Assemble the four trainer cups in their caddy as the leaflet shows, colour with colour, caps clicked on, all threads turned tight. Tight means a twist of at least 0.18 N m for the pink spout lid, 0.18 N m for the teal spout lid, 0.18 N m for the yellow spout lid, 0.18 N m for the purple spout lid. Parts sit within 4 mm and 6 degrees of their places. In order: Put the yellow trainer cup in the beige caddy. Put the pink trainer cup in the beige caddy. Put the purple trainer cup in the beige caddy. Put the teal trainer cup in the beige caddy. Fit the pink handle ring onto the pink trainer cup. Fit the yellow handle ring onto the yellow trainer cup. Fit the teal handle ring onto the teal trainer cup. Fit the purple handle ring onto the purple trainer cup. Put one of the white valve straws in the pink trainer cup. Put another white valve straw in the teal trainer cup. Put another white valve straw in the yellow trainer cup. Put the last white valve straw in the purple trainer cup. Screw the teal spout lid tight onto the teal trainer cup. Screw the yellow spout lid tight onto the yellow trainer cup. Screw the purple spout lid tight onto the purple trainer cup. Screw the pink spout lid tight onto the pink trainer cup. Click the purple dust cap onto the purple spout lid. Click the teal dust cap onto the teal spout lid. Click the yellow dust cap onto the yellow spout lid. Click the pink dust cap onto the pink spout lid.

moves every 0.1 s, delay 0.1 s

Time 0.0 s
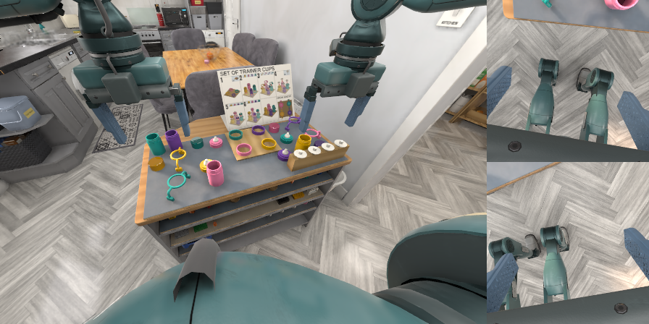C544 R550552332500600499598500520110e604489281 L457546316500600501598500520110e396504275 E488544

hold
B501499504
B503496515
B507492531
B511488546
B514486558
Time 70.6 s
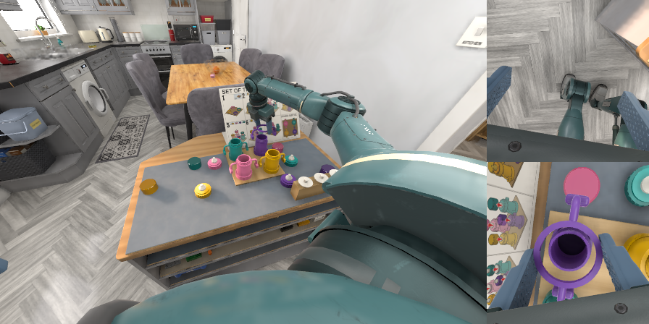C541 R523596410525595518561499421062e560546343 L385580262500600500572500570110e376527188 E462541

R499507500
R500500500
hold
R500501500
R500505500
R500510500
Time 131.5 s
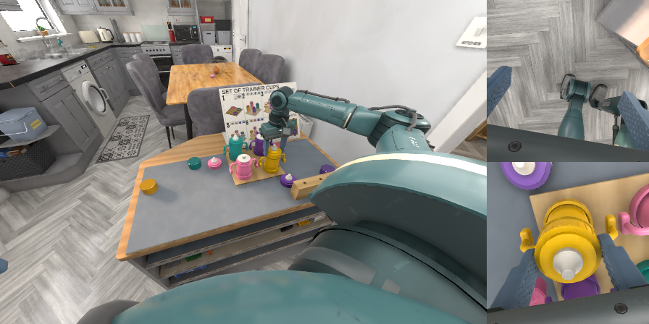C541 R532601380501600499402500480061e588548331 L385579262500600500572500570110e376527189 E462541

R500507500499555500500e500500500
R500507500499555500500e499499501
R500507500499555500500e499499501
R500507500500555500500
R500507500500555500500
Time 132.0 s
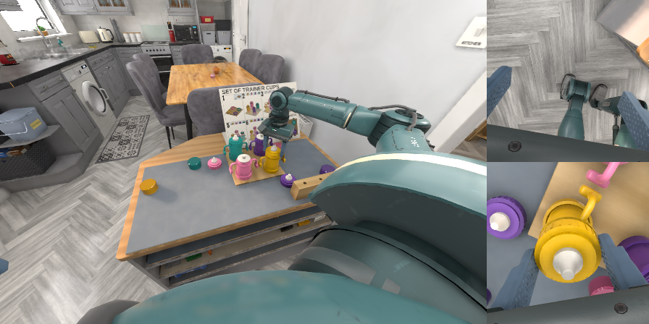C541 R531602380500600499428501570061e588547331 L385580262500600500572500570110e376527189 E462541

R500507500499554500500
R500507500499554500500
R500507500499555500500
R500507500499555500500
R500507500499555500500
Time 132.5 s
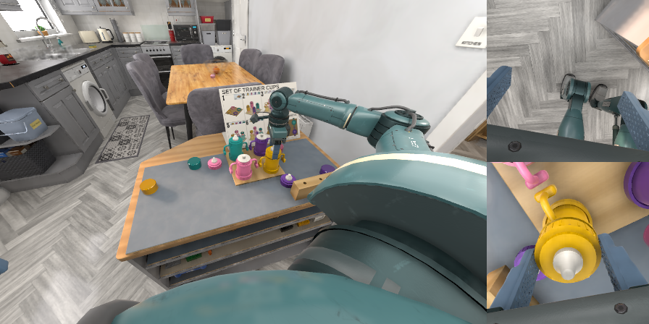C541 R531602380500600500517500599061e588548331 L385579262500600500572500570110e376527189 E462541

R500507500499555500500
R500507500499555500500
R500507500499554500500
R500507500499555500500e500499500
R500507500499555500500e500499500
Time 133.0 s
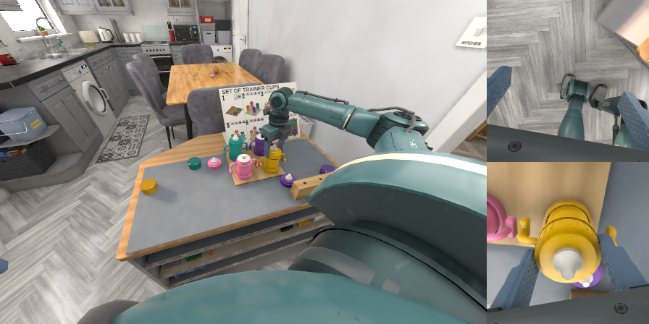C541 R531602380501600500586500550061e588549331 L385579262500600500572500570110e376527189 E462541

R500507500499555500500e500500500
R500507500500555500500e500501500
R500506500500555500500
R500506500499554500500
R500506500499555500500
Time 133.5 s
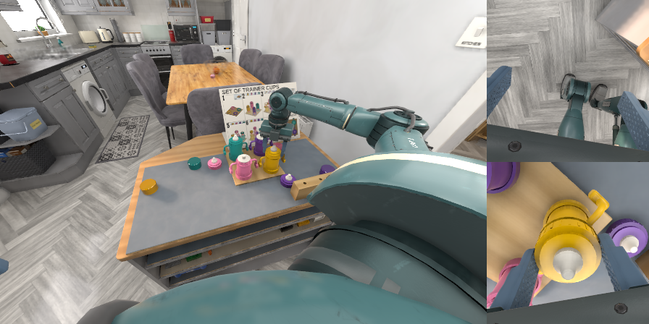C541 R532602380501600500586499448061e588548331 L385580262500600500572500570110e376527189 E462541

R500506499500555500500
R500506499500555500500
R500506500500555500500
R500506500499555500500
R500506500500551500500
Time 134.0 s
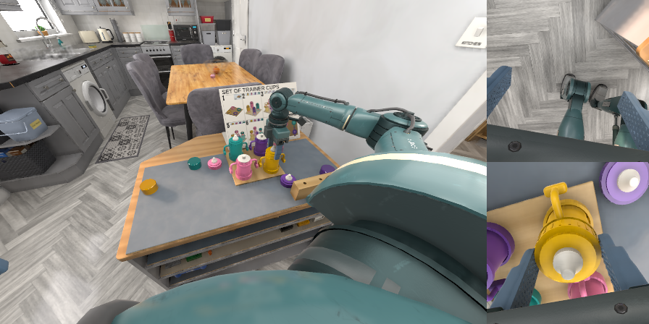C541 R532602380501600499515499401061e588549331 L385580262500600500572500570110e376527189 E462541

R500506500500533500500
hold
hold
hold
R500503500
R500500500500501500512
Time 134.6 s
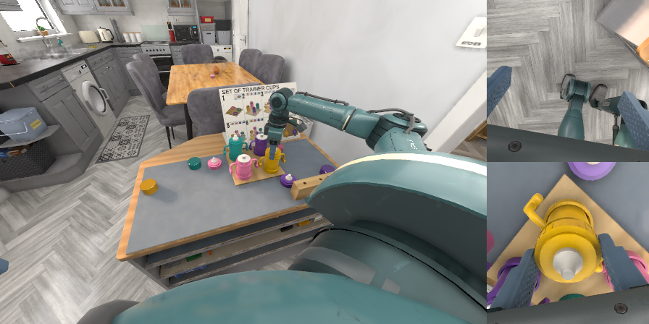C541 R532602380501600499468500405061e588549330 L385580262500600500572500570110e376527189 E462541

hold
R500500500500500500500
hold
R500498500500499500500
R500491500500494500500
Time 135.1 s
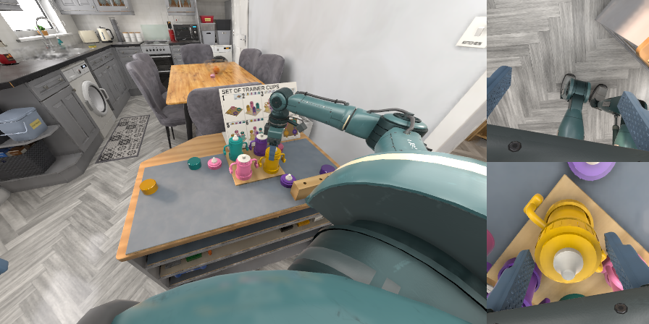C541 R532602379501600499467500406073e588549330 L385580262500600500572500570110e376527188 E462541

R500485500500485500500e500493501
R500488500500466500500
R500495500500449500485
R500500500500440500500
R500500500500438501500
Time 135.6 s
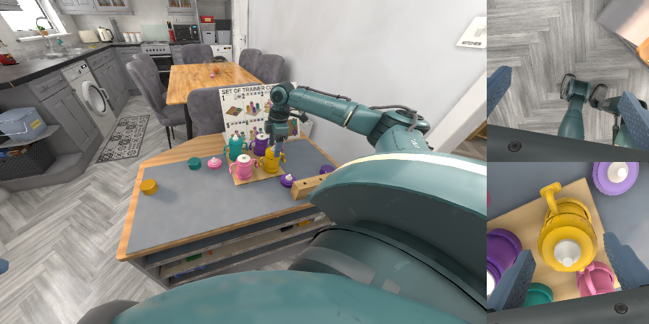C541 R532598379501600499533499405062e588548330 L385580262500600500572500570110e376527188 E462541

R500500500500438501500
R500500500500438500500
R500501500500438500500
R500501500500438500500
R500500500500438500500
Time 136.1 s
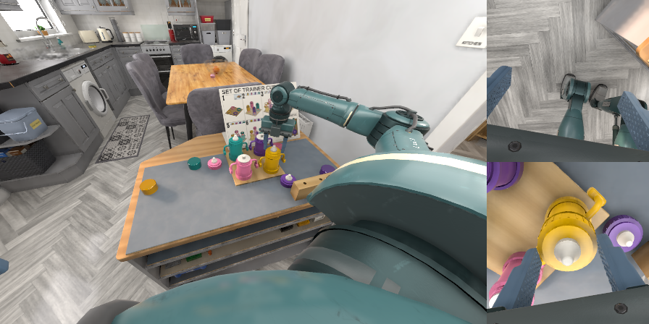C541 R532598379500600499599500488058e588548330 L385580262500600500572500570110e376527188 E462541

R500500500500438500500e500496501
R500500500500438500500
R500499500500438500500
R500500500500438500500
R500500500500437501500
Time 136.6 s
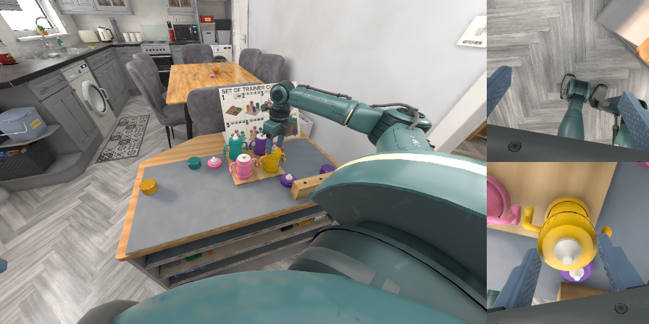C541 R531597379501600499564500577058e588546331 L385579262500600500572500570110e376526188 E462541

R500500500500437501500
R500500500500438500500
R500501500501438500500
R500500500500438500500
R500500500500438500500
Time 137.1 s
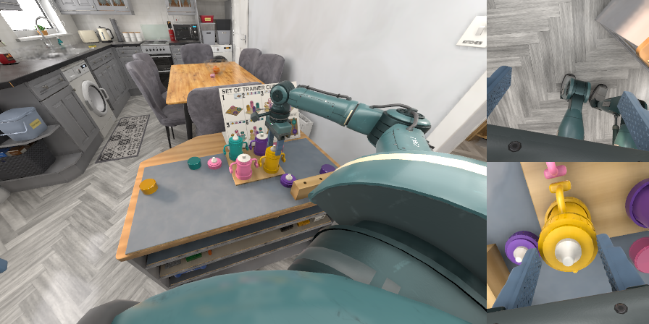C541 R532597379501600499449501586058e588547331 L385579262500600500572500570110e376526188 E462541

R500500500500442500500
R500502500500463500500
R500504500500485500478
hold
hold
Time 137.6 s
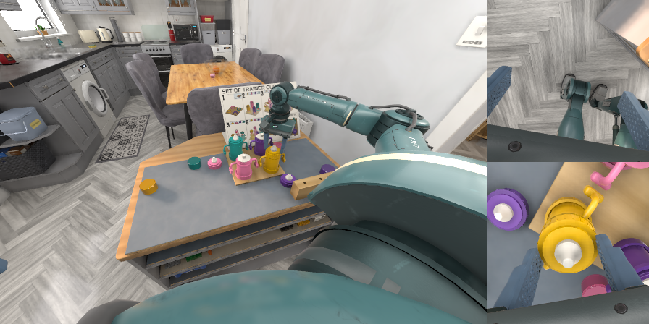C541 R531598379501600499411502546052e588547331 L385579262500600500572500570110e376526188 E462541

hold
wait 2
R500505500
R500509500500503500500e502496499
R500510500500522500500e501499499
R500511500500543500500e501501499
